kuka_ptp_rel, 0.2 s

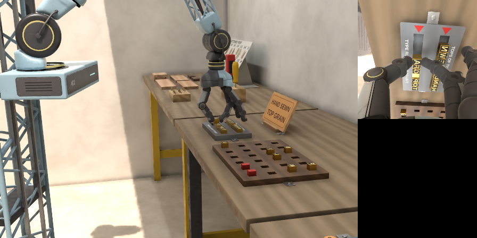R joints -20 40 2 114 -3 26 8, 611 220 39, -1 -1 -100, 96 28 -1, 15, tips 0 -21 176, 30 95 176, 0 17 178, -30 96 176. Torso joints 555. Camera 630 -1322 402, -10 97 -23, 99 9 -3

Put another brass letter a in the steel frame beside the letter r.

PTP_REL {A1 -0.02, A2 0.04, A3 -0.15, A4 0.59, A5 -0.16, A6 -1.31, A7 -0.01}
GRIP(0.6)
